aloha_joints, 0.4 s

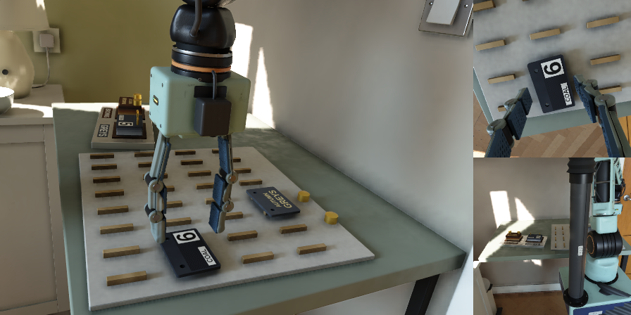R joints -1 16 -37 115 13 53 -128, 380 -208 63, 0 2 -100, 100 -8 0, 64. Torso joints 262. Base. Camera 195 -588 319, 50 78 -37, 86 -50 11
[-0.014, 0.276, -0.640, 2.015, 0.223, 0.924, -2.239, 0.46, 0.262, 0.000, 0.000, 0.000]

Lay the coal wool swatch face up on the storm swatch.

[-0.008, 0.285, -0.638, 2.019, 0.226, 0.908, -2.246, 0.46, 0.262, 0.000, 0.000, 0.000]
